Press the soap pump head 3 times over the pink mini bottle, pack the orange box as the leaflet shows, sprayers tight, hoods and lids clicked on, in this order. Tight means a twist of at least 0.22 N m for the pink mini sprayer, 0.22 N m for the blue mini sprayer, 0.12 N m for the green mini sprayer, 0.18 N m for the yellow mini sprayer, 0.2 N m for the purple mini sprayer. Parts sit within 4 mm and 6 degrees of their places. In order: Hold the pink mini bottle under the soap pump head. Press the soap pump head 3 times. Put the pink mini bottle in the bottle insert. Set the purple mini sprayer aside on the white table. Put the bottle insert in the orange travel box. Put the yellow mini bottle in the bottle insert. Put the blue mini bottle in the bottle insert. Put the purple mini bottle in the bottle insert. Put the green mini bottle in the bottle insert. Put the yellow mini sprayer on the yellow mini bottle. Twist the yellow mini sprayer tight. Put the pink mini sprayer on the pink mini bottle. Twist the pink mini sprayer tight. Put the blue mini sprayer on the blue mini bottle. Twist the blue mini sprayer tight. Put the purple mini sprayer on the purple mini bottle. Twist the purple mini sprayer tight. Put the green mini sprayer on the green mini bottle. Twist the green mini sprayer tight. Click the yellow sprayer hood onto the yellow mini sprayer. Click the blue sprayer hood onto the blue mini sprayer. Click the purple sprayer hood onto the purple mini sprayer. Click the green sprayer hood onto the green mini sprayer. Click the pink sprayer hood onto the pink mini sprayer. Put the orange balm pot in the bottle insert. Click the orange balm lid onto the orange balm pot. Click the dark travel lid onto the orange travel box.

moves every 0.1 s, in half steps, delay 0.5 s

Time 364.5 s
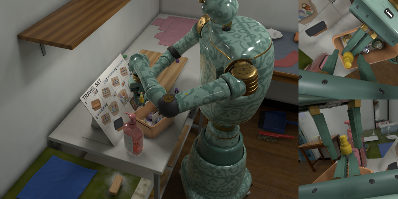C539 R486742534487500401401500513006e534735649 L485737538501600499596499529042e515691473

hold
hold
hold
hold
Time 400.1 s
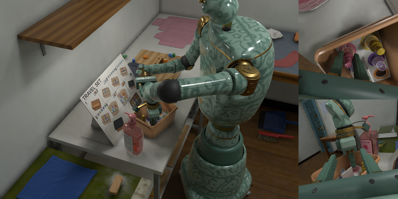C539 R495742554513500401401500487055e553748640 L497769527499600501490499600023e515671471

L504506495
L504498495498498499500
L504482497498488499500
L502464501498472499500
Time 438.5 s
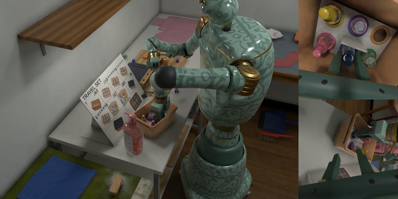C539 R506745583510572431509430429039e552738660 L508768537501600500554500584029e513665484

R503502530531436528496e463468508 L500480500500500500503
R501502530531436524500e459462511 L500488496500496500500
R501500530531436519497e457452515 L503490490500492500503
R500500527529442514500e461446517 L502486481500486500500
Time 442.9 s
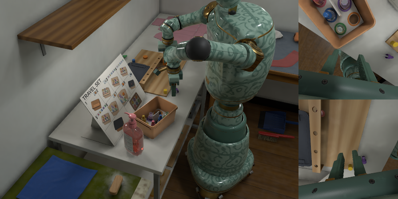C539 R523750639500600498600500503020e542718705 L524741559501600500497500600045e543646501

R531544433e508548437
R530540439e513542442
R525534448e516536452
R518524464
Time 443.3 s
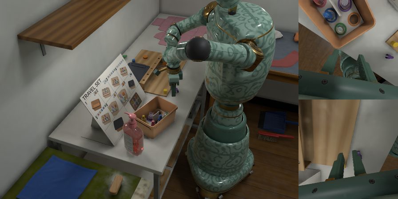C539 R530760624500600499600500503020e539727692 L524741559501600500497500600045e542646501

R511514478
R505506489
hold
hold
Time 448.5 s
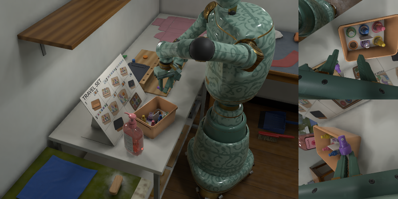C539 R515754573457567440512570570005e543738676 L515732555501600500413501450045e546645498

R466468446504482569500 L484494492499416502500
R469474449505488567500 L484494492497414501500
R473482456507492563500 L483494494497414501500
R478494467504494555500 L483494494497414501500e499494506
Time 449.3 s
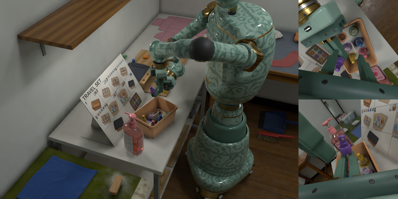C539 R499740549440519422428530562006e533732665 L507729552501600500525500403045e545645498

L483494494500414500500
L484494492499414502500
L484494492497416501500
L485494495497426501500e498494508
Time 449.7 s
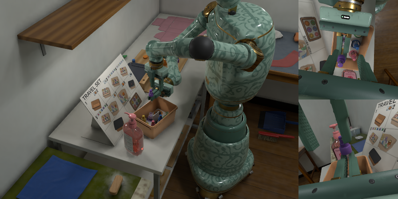C539 R496741544440501420420503560006e534734660 L503728550500600500578500438045e545644499

L488494497500436500500e499494506
L491496496500454500500
L495498497500472500500
L498498499500486500500
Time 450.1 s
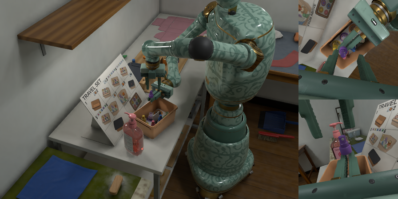C539 R496742544440500420420500560006e535735660 L498726549500600500600500507045e544644500

hold
hold
hold
hold
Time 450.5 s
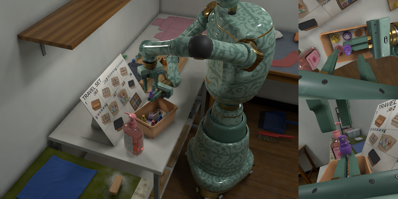C539 R496742544440500420420500560006e535735660 L496725548500600500589499545045e544644501

hold
L501498503
hold
L502500501
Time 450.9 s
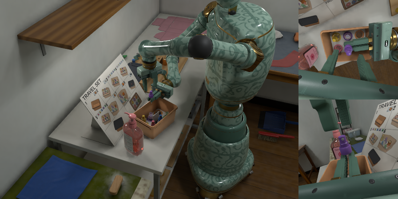C539 R496742544440500420420500560006e535735660 L496725548501600500586499551045e544644501

hold
hold
L502502501499500502500
L503508499498500504500
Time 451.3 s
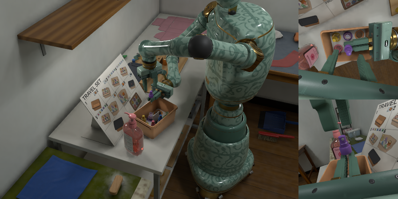C539 R496742544440500420420500560006e535735660 L496725548501600500586499551045e544644501

L504518500500500504500
L503528499500500504500
L503534499500500504500
L502536501
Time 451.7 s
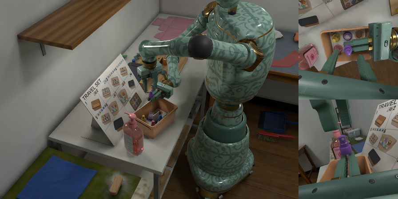C539 R496742544440500420420500560006e535735660 L496725548500600500586499551045e544644501

L500530500
L500524500
L500514500
L502508501
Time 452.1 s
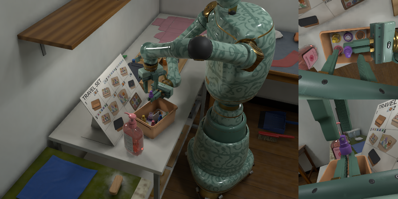C539 R496742544440500420420500560006e535735660 L496729548498600500586502551045e544645500

hold
hold
L500498500500500500460
L500498500500500500460
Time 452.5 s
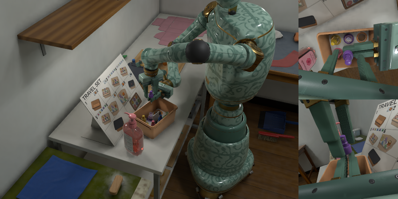C539 R496742544440500420420500560006e535735660 L496737548497600500586503551045e542649500

L500500500500500500465
hold
hold
L502498501
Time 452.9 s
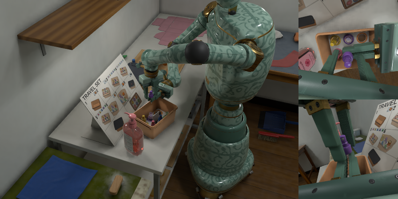C539 R496742544440500420420500560006e535735660 L496737548497600500586503551045e542649500

hold
hold
hold
R500500500500500500516
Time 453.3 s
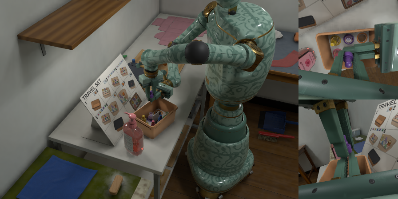C539 R496742544440500420420500560006e535735660 L496737548497600500586503551023e542649500

hold
hold
R503498499
R504498502
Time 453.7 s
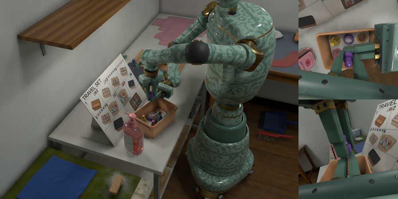C539 R496742544440500420420500560006e535735660 L496737548497600500586503551023e542649500

R507498508
R514500518500500500509
R520500528
R529498536500500500512e507502537 L500502500
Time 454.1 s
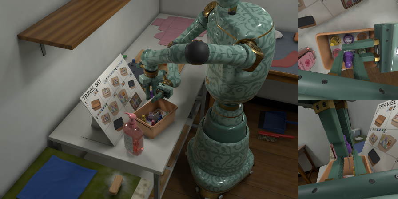C539 R496742544440500420420500560022e535735660 L496737548497600500586503551023e542649500

R537498547e510502547 L500506500
R541500553500500500512e518504553 L502516501
R543498559e523504558 L502524501
R544498557e524502556 L502534501499500497500e488532497
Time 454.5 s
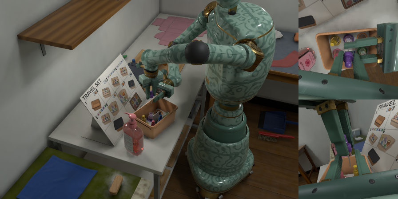C539 R498742547440500420420500560031e536735664 L496737548497600500586503551023e542649500

R540498551 L502540501500500496500e486544493
R530500539 L500540500e490544493
R520500528 L500536500501500498500e491530500
R513498515 L500528500e491522505
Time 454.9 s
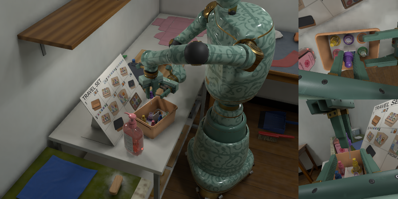C539 R505742556440500420420500560055e538736672 L496739548497600500586503551023e541650500

L502520501e494516504
L500510500500500500500e496508503
hold
hold
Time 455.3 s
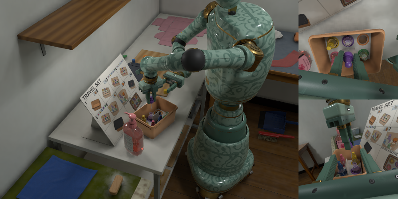C539 R513742567440500420420500560055e544736684 L496748548499600500586501551023e538660500

hold
hold
L500502500
L500506500
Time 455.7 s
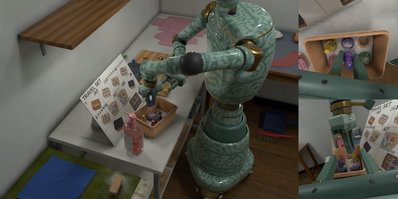C539 R514742568440500420420500560055e544736685 L496752548500600500586500551023e537662500

L499514502
L497520501
L497526501e496524500
L500532500e495538497
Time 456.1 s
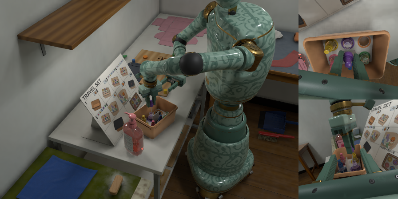C539 R514742568440500420420500560055e544736685 L496752548500600500586500551023e537662500

L500536500
L502534501
L502530501500500500500
L502528501e498528499
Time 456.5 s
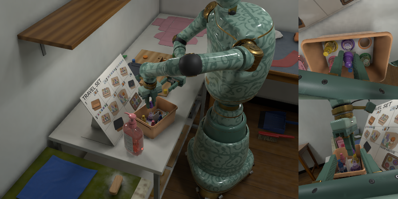C539 R514742568440500420420500560055e544736685 L495755548500600500586500551023e537664501

L500522500e499530497
L501518498e502522496
L500510500e501514498
L503512499500508500500e500510500
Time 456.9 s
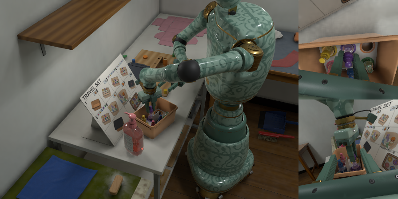C539 R514742568440500420420500560055e544736685 L495764548500600500586500551023e535672501

L501514498500546500500e498504504
L501514498503586499500e497498505
L501514498503604499500
L501514498500608500500
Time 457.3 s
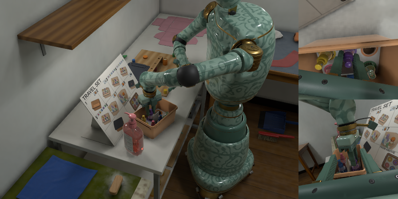C539 R514742568440500420420500560055e544736685 L495767548501600500586500551023e535676500

L500514500500610500500
L501514498502610501500
L501514498503610499500
L500514500503610499500
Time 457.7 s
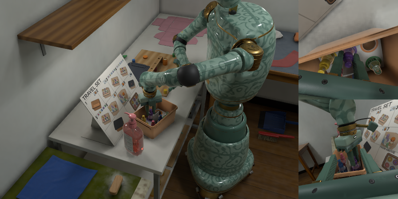C539 R515742568440500420420500560055e545736685 L495768548500600500598500520023e535675501

L500514500503608499500
L500514500503608499500
L500514500503610499500e502508496
L500514500503610499500e503510495
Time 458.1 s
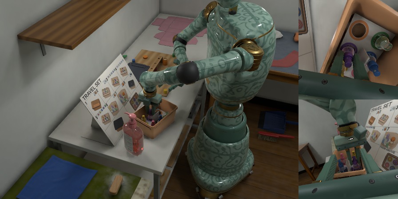C539 R515742568440500420420500560055e545736685 L495768548500600499582500443023e535673502

L502514501504610500500
L502514501504608500500
L502514501503610499500
L502512501503610499500
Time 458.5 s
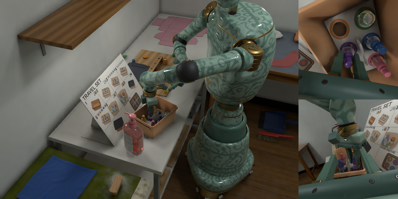C539 R515742568440500420420500560055e544736685 L495768548500600499505499400023e534673503

L502512501503608499500e499518497
L502512501502608496500e499520497
L502512501504610497500e500508500
L504512502503610499500
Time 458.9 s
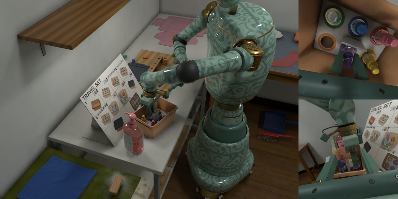C539 R515742568440500420420500560055e544736685 L495768548499600500431499428023e534672503

L504512502503610499500
L504512502501610498500e497514501
L504512500502610496500e499520497
L504512500502610496500
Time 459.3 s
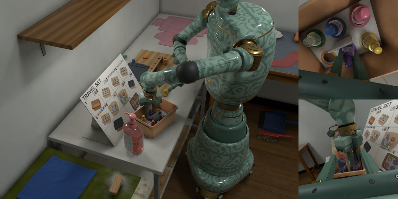C539 R515742568440500420420500560055e544736685 L495768548499600500400499491023e534673502

L504512500501608498500
L504512500501600498500
L505512498501564498500
L504512497501524498500
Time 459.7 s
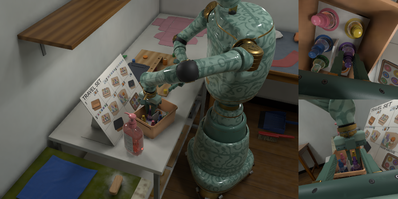C539 R515742568440500420420500560055e544736685 L495768548499600500425499567023e534673503

hold
hold
L504506500
L505496498499498497500
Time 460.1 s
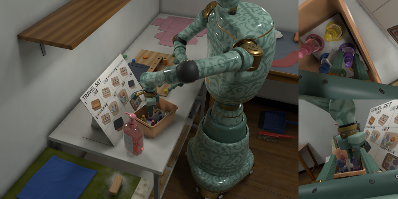C539 R514742568440500420420500560055e544736685 L495768548499600500495500600023e534673503

L504482497499488497500
L500466500500472500500
L501454503499450502500
L502450501498430499500
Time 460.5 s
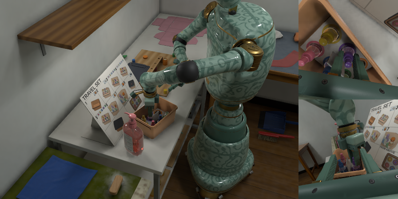C539 R514742568440500420420500560055e544736685 L495768548499600501505499600023e534673503

L500448500498422499500
L500450500498422499500
R496500494 L500450500500420500500
R489500486 L500448500500420500500
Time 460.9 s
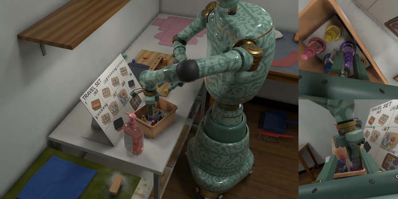C539 R514742568440500420420500560055e544736685 L495764548500600501495499600023e535670502

R479500474 L500448500498420499500
R471498464 L500450500498420499500
R465498454 L500450500497420501500
R460500449 L501452498497424501500e509472500
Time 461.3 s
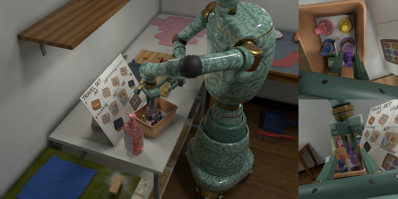C539 R514742568440500420420500560055e544736685 L495753548500600500443500582023e537664500

R460500449 L500460500500438500500e509474500
R461500452 L502472501500448500500
R466500457 L500486500498434499500
R470500461 L500494500497412501500
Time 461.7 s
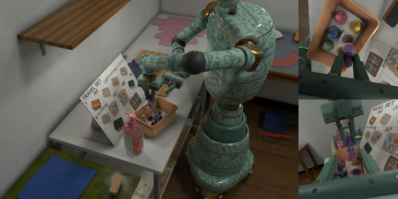C539 R509742562440500420420500560055e541736677 L495741548500600500404500527023e540657498

R475498465 L502498501499402502500
R482500473 L502500501499400502500
R488500483 L500500500498400499500
R492500489 L500500500498400499500
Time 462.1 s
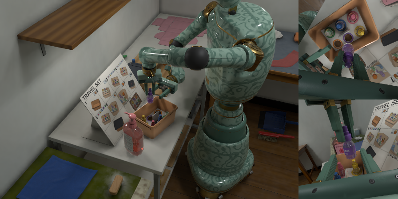C539 R501742552440500420420500560055e537735668 L495734548500600500401500485023e541653498

L502500501499400502500
L502500501499398502500e500500500
L502498501497398501500
L500498500497406501500
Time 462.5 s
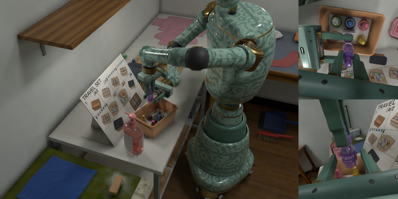C539 R495742544440500420420500560055e535734659 L495733548500600500442500419023e541654497

L500500500500442500500
R500500500500500500460 L502500501500480500500
R500498500500500500460 L502498501
R502498501500500500460
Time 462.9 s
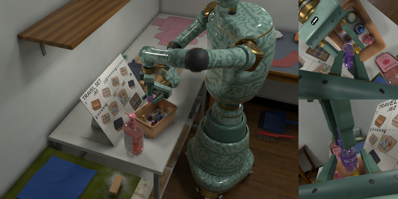C539 R494742543440500420420500560055e534734659 L495733548500600500505500400023e541655497

R503498499500500500490
R504500497500500500490
R503500499500500500490
hold
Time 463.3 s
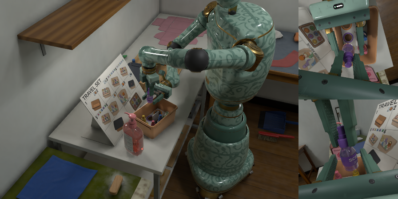C539 R494743543439500420420500561031e534734659 L495733548500600500548500412023e541655497

hold
hold
hold
L500498500502540501500
